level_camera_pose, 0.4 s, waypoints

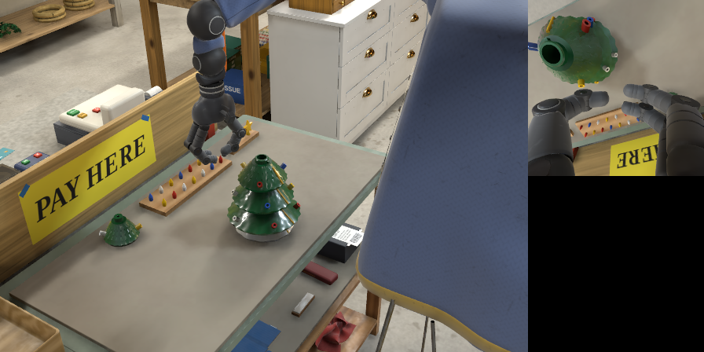R -145 835 1392, 0 100 -1, -84 0 -54, 19, tips 0 -22 158, 15 20 160, -15 20 160. Base. Camera 1070, -2 54 84, 100 3 0
R464709598500600499416500446019t500500500i500500500m500500500 B500500500

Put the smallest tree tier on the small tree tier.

R437719595497600501400498496019
